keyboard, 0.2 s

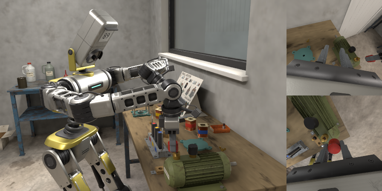R 95 389 810, 4 99 9, -13 10 -99, 35. L 155 294 1017, 70 63 -34, -44 0 -90, 34. Base. Camera 584, -1 24 97, 100 3 0

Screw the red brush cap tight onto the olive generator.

R> d13 r1 w29 k3 q5 j2 x34 L> d6 r8 w14
